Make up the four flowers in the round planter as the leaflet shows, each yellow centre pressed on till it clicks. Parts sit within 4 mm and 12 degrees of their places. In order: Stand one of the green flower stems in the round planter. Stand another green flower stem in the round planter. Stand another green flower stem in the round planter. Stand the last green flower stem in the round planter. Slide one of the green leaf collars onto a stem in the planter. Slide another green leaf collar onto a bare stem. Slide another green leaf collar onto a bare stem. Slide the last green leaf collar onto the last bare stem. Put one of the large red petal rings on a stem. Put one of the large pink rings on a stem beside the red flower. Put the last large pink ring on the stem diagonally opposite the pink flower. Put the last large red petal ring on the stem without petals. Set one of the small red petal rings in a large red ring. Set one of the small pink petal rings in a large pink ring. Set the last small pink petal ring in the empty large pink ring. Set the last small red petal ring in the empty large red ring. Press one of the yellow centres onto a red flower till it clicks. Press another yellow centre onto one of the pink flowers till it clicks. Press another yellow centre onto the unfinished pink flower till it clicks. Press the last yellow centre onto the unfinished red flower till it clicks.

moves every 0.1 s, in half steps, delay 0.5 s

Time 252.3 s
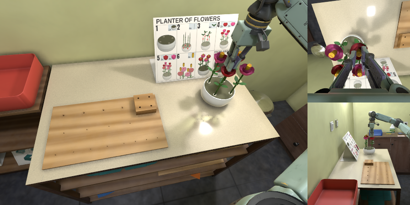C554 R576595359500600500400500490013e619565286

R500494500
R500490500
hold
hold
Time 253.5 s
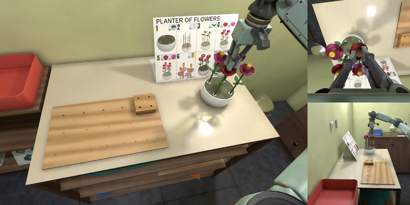C554 R576595360499600500400499490013e618565286

R500498500500500500540
R500494500500500500540
R500490500500500500540
R500488500500500500540
R500484500502500499540
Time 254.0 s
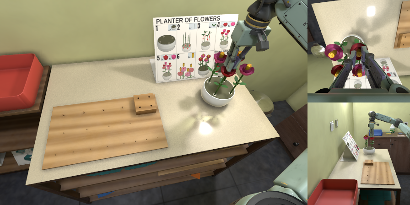C554 R576595359499600500400499490013e619565286

R500472500502500499540
R502458499500502500540
R501442494500508500540
R503436490500514500540
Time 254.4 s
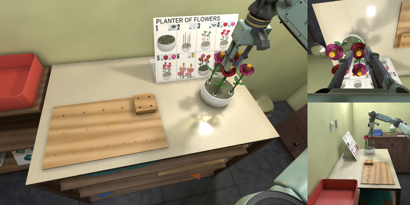C554 R576594359499600500400499490035e618565286

R506436481500522500540
R508446474500528500500
R510460470499532498500
R510476473499530498500
